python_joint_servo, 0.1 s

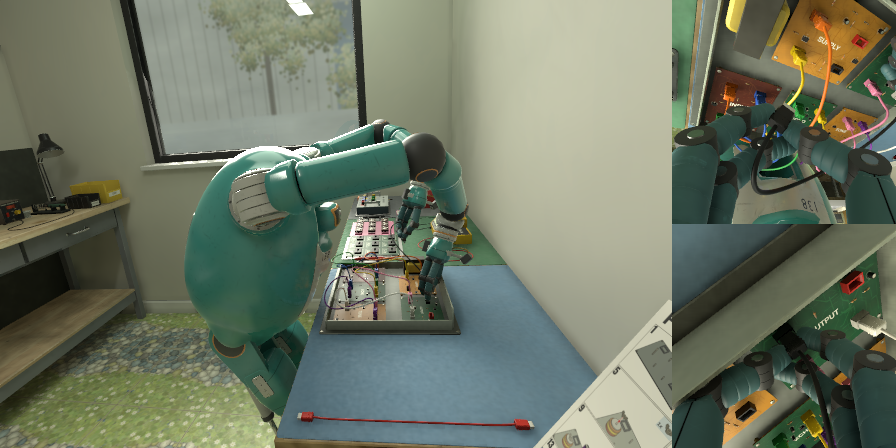R joints 121 25 -115 82 -54 78 5, 409 -46 34, -33 -29 -90, -42 -81 42, 0, tips 0 -3 140, 12 17 149, -12 -4 141. L joints 112 69 -92 115 -53 70 -9, 361 115 142, -36 -28 -89, 40 -91 12, 0, tips 0 7 143, 12 -14 148, -12 4 142. Torso joints 438. Base. Camera 305 -937 501, -13 95 -28, 99 11 -8
right.servo_j([2.114, 0.439, -2.003, 1.436, -0.947, 1.354, 0.090])
right.gripper.move(0.000)
right.move_thumb(0.000, -0.003, 0.140)
right.move_index(0.012, 0.017, 0.149)
right.move_middle(-0.012, -0.004, 0.141)
left.servo_j([1.957, 1.206, -1.607, 2.006, -0.931, 1.215, -0.158])
left.gripper.move(0.000)
left.move_thumb(0.000, 0.007, 0.143)
left.move_index(0.012, -0.014, 0.148)
left.move_middle(-0.012, 0.004, 0.142)
torso.move(0.438)
base.move(0.000, 0.000, 0.000)

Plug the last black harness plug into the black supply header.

right.servo_j([2.112, 0.447, -2.001, 1.441, -0.943, 1.355, 0.090])
right.move_thumb(0.000, 0.018, 0.127)
right.move_index(0.012, -0.015, 0.133)
right.move_middle(-0.012, -0.016, 0.134)
left.servo_j([1.961, 1.207, -1.605, 2.007, -0.930, 1.217, -0.155])
left.move_thumb(0.000, -0.020, 0.125)
left.move_index(0.012, 0.016, 0.132)
left.move_middle(-0.012, 0.017, 0.133)
